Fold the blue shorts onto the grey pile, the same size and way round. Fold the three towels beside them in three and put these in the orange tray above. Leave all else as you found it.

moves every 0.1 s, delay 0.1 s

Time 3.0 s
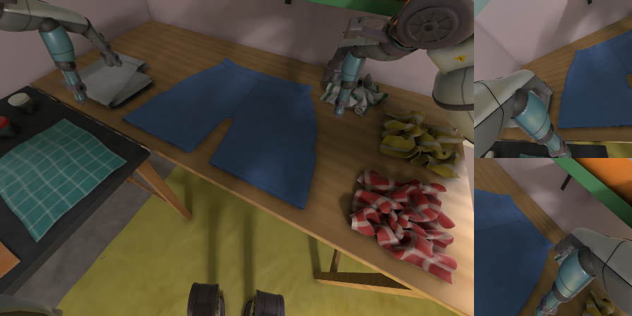C558 R560576347500600500512500599119t521486652i530630654m506630655e643573265 L415563343499600500488500401119t521513652i530370654m506370654e330559254 E507558

hold
E494490
E479465
E457430
E436397
E423375
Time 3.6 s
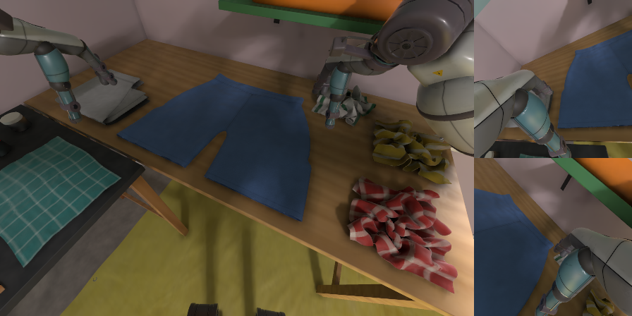C552 R553578350500600500506500600119t521486652i530630654m506630655e641575272 L408565337499600500494500400119t521513652i530370654m506370654e329561243 E503552

E421372
E430387
E450420
hold
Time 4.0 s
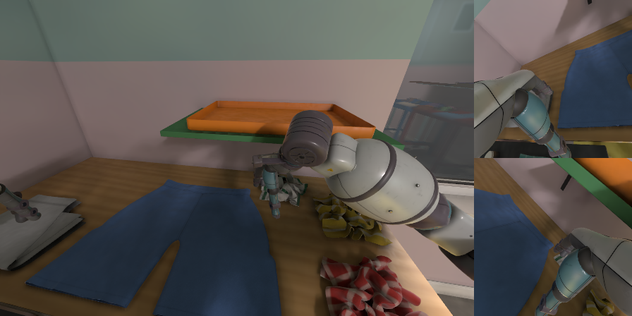C523 R514589358500600500476500597119t521486652i530630654m506630655e621586310 L380576302499600499524500403119t521513652i530370654m506370654e332572189 E486523

hold
hold
hold
hold
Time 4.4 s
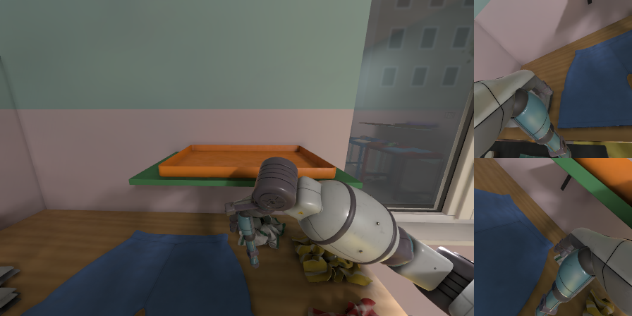C514 R502592359500600500466500594119t521486652i530630654m506630655e612590322 L374580291500600499534500406119t521513652i530370654m506370654e337576173 E480514

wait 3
R500501500 L500501500
Re502497497 Le501496497
Re503494496 Le502493495
Re504492494 Le502491494
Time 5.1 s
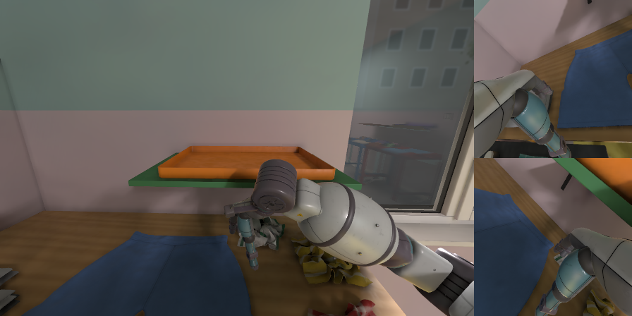C514 R501594359500600500466500594119t521486652i530630654m506630655e612591322 L373581291500600499534500406119t521513652i530370654m506370654e337577172 E480514

Re504493494 Le502492494
Re504491493 Le503490493
Re505489492 Le503488492
R500501500e505488491 L500501500e503487492
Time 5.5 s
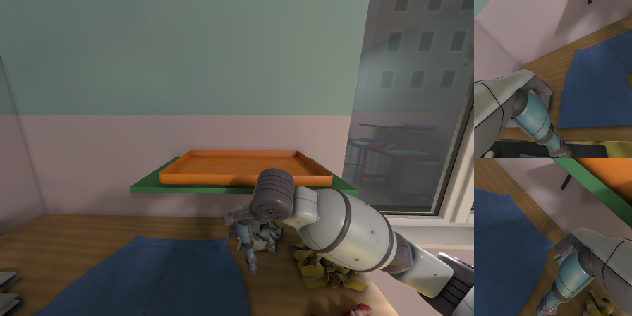C514 R501599361500600500466500594119t521486652i530630654m506630655e613593321 L373587292500600499534500406119t521513652i530370654m506370654e337579172 E480514

Re506487491 Le503486492
Re505486491 Le504486492
Re505485491 Le504485492
Re505485491 Le504486492
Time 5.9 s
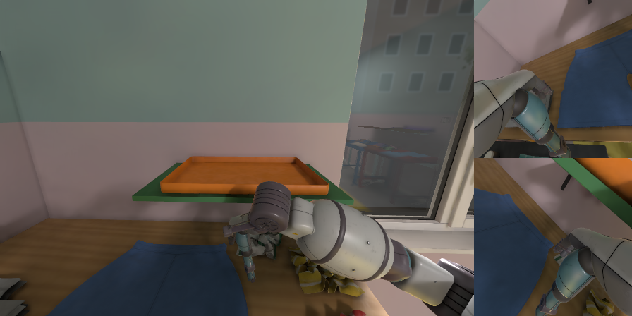C514 R500608362501600500466500594119t521486652i530630654m506630655e615596320 L372595294500600499534500406119t521513652i530370654m506370654e338581170 E480514

R500501500e505485491 L500501500e504486493
Re505485491 Le504486493
Re504485491 Le504486493
Re504484491 Le504486493
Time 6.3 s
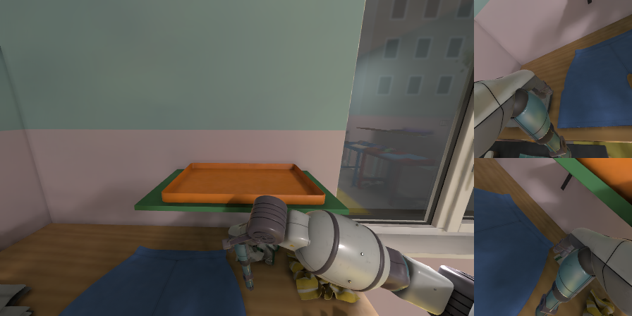C514 R500616364501600500466500594119t521486652i530630654m506630655e616598318 L372604296500600499534499406119t521513652i530370654m506370654e339584169 E480514

Re504483491 Le504486494
R500500500e504483491 Le505486494
Re504482491 Le505486494
Re503483492 Le505487495
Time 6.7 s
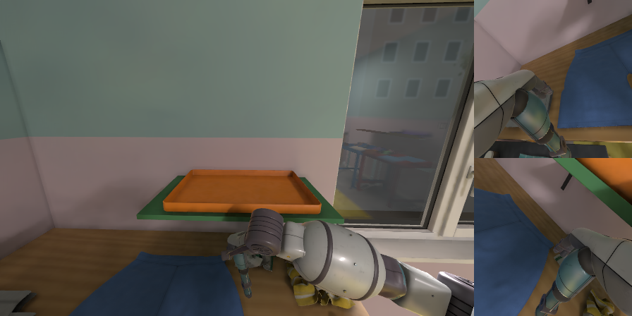C514 R499627367501600500466500594119t521486652i530630654m506630655e616603317 L371614298500600499534500406119t521513652i530370654m506370654e340589169 E480514

R500500500e502486493 Le504489496
Re502489494 L500500500e503492497
R500499500e501490495 L500498500e503493497
R500499500e501492496 Le502495498
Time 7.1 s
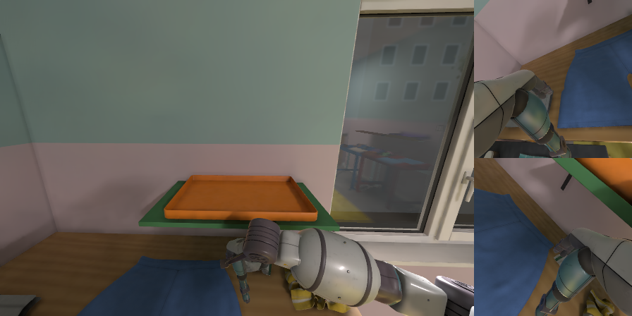C514 R498635369501600500466500594119t521486652i530630654m506630655e616605317 L370622301500600499534500406119t521513652i530370654m506370654e340592170 E480514

R500498500e501494498
R500499500e501496499
hold
hold
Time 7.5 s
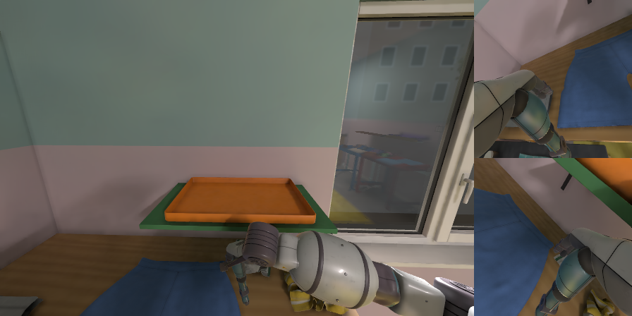C514 R497637370501600500466500594119t521486652i530630654m506630655e616605317 L370625302500600499534500406119t521513652i530370654m506370654e341594170 E480514

hold
R500499500 E505504
E526520
E558547
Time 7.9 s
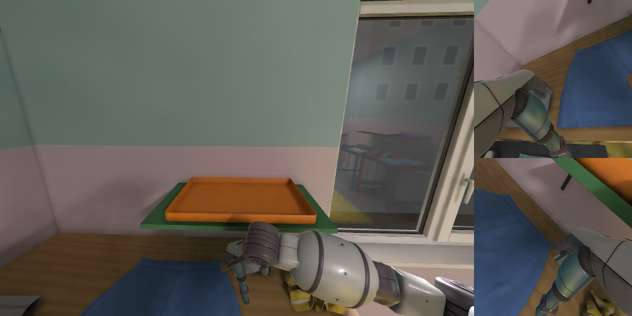C514 R498637370501600500466500594119t521486652i530630654m506630655e616605317 L370625302500600499534500406119t521513652i530370654m506370654e341594171 E480514

E594576
E621599
E633608
E627603
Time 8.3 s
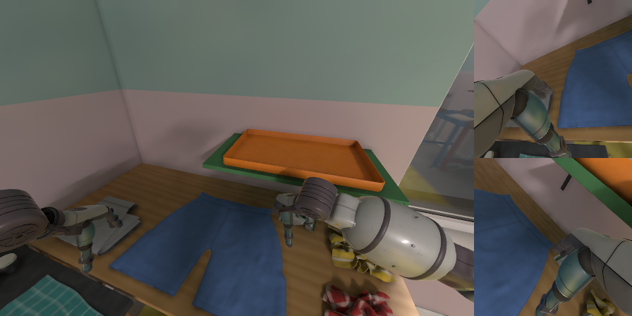C531 R549630361501600500502500600119t521486652i530630654m506630655e641598268 L405618342500600500498500400119t521513652i530370654m506370654e331587230 E501531

E602583
E565553
hold
hold
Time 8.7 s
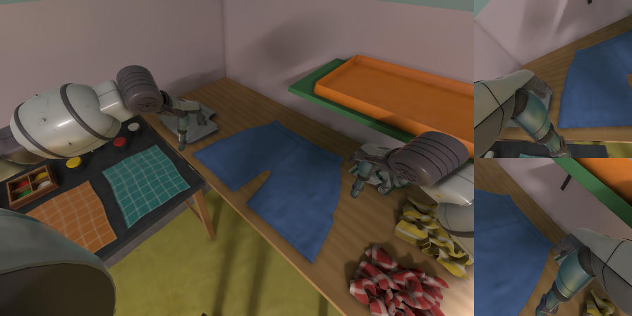C550 R597623332501600500541500591119t521486652i530630654m506630655e645590211 L458611372499600500459500409119t521513652i530370654m506370654e346579297 E524550

hold
hold
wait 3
B501503495
B504509486
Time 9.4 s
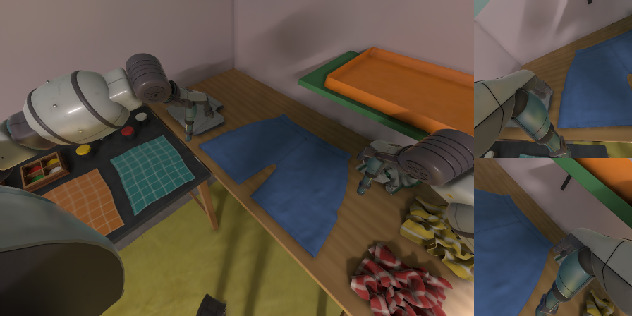C552 R600623329501600500544500590119t521486652i530630654m506630655e645590207 L462610373499600500456500410119t521513652i530370654m506370654e347579301 E526552

B507517475
B510523465
B512528457
B514532450
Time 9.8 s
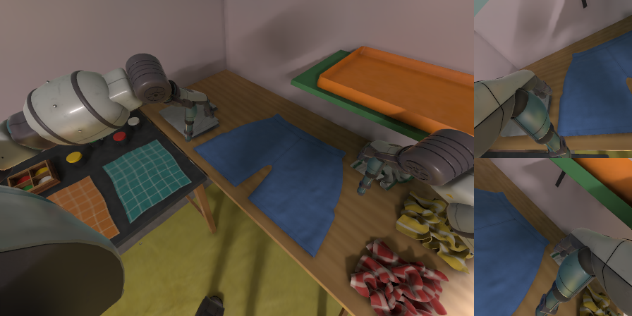C551 R600623330501600500544500590119t521486652i530630654m506630655e644590208 L461610373499600500456500410119t521513652i530370654m506370654e347579302 E526552

B516535446
B517537443
B517537443
B516535445
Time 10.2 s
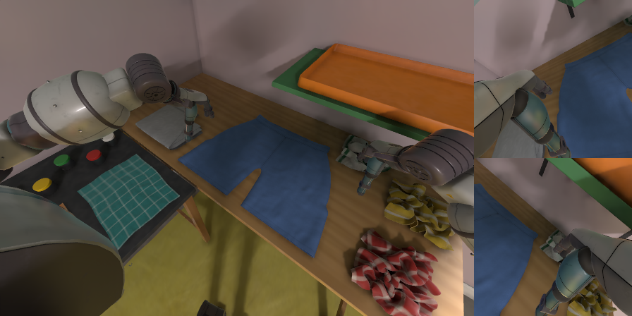C551 R600622330501600500544500590119t521486652i530630654m506630655e645590207 L462610373499600500456500410119t521513652i530370654m506370654e347579302 E526552

B515532449
B513529455
B510524463
B507517473
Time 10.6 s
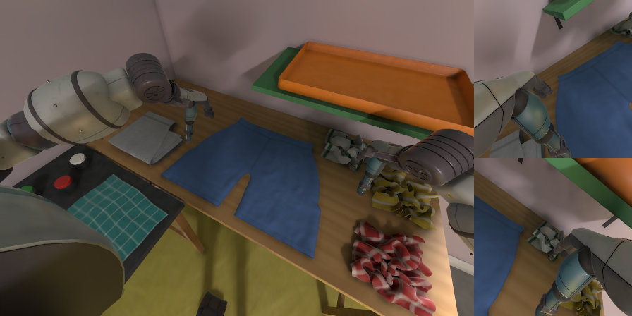C552 R600622329501600500544500590119t521486652i530630654m506630655e645590207 L462610373499600500456499410119t521513652i530370654m506370654e348579301 E526552

B504510484
hold
hold
hold
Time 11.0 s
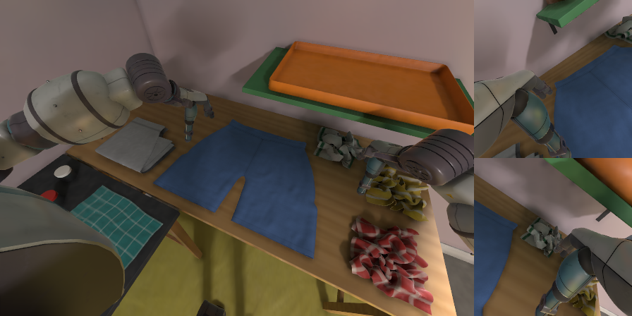C552 R600623329501600500544500590119t521486652i530630654m506630655e645590207 L462610373499600500456499410119t521513652i530370654m506370654e348579301 E526552

hold
hold
R495499499500499500500t500501500i500499500m500499500 L500501506500503500500t500499500i500501500m500501500
R491497496t500504501i500498501 L501500511500506500500t500496501i500502501
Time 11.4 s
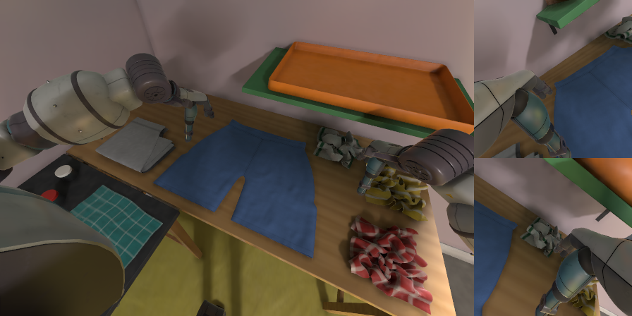C552 R600623329501600500544500590119t521486652i530630654m506630655e645590207 L461610373499600500456500410119t521513652i530370654m506370654e347579301 E526552

R485494494500498500500t500516504i500489503m500492501 L502501517500509500500t500484504i500511503m500508501
R482493492500497500500t500505501i500496501m500498500 L503502521500512500500t500495501i500504501m500502500
R477492491500496500500i500497500m500497500 L504504527500515500500i500503500m500503500
R474491490500495500500t500498499i500499499m500496500 L504505530500516499500t500502499i500501499m500504500
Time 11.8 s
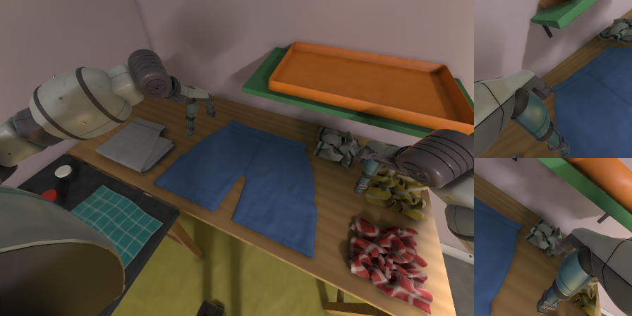C552 R595621327501600500541500591106t521497655i530622656m506625655e645590208 L462611379499600500446499416106t521503655i530378656m506375655e349580304 E526552

R472491490499495500500t500502499i500498499 L506506530500517499500t500498499i500502499m500504500
R473491490499496501500i500497500m500496500 L507507529500517499500i500503500m500504500
R472492491500496501500t500503500i500496500m500496500 L508508529501518500500t500497500i500504500m500504500
R473492491500495501500t500505500i500495500m500495500 L508509528501518500500t500495500i500505500m500506500
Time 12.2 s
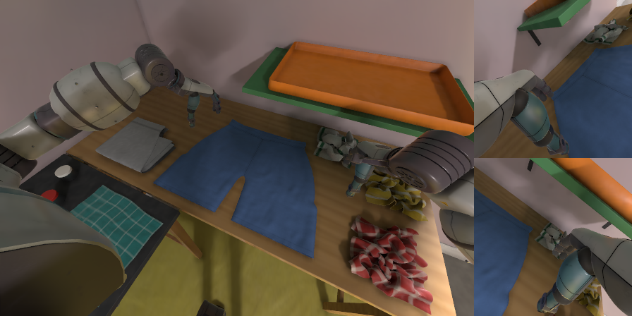C552 R584617323501600500536500593103t521497653i530620655m506621655e644591210 L465613391499600499428499431103t522503653i530380655m506379655e355584309 E526552

R473492491499495500500t500505500 L509509528501517500500t500495500
R473492492499495500500t500504500i500496500m500495500 L509510527500517499500t500496500i500504500m500505500
R472494492500496500500t500504500i500496500m500496500 L509511526500517500500t500496500i500504500m500505500
R472495492500496501500t500504500i500494500m500495500 L510511525500518500500t500496500i500505500m500506500
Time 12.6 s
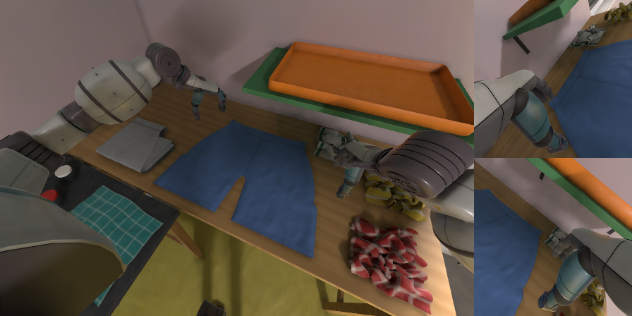C552 R575614320501600500530500595093t522502653i530615655m506617655e643592215 L467616400499600500415500448093t522498653i530385655m506384655e365589316 E526552

R473494492500495501500t500504500m500495500 L511512524501518500500t500496500i500504500m500505500
R473494493499495500500t500505500i500495500m500494500 L513514524501517500500t500495500i500505500m500506500
R473495493499496500500i500496500 L514516523500517500500i500504500m500505500
R472495494500496500500t500505500i500495500m500494500 L516517523500517500500t500495500i500505500m500506500
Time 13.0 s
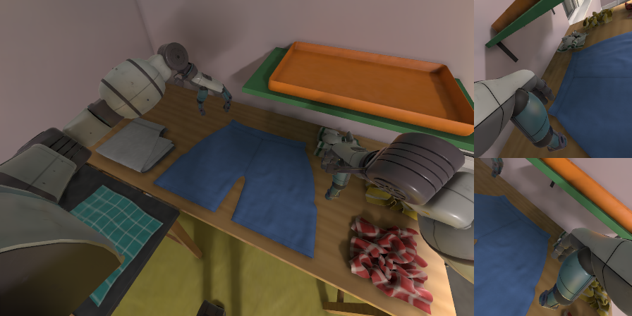C552 R562612317500600500523500597081t522507653i530608655m506609655e640594221 L472621412500600500404500473081t522493653i530392655m506392655e377593324 E526552

R473496494500495501500t500507500i500496500m500495500e490509517 L517519522500518500500t500493500i500504500m500505500
R473495493500495500500t500509500i500494500m500494500e489509519 L518521521501518500500t500491500i500505500m500505500
R473496493500495500500t500510500m500495500 L519522521501517500500t500490500i500505500m500505500
R473495494500496500500t500504500i500495500m500494500 L519522520501517501500t500496500i500506500m500505500
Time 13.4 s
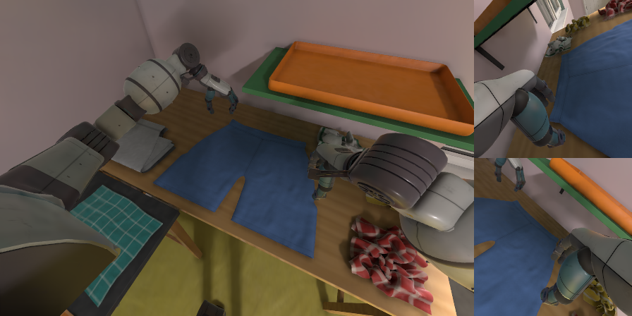C552 R553610314500600500518500598069t522513653i530603655m506603655e636597228 L478628419500600499400500495069t522487653i530397655m506398655e393596333 E526552

R475497496499496501500t500502500i500495500m500494500 L518522518500516501500t500497500i500505500m500506500
R478497496499496500500t500502500i500495500m500494500e494496518 L517520515501514501500t500497500i500505500m500506500
R483499497500497500500t500503500i500495500m500494500e499490515 L513516512501510500500i500505500m500506500
R487498497t500504500i500495500e502488511 L510510508501507500500t500496500i500505500
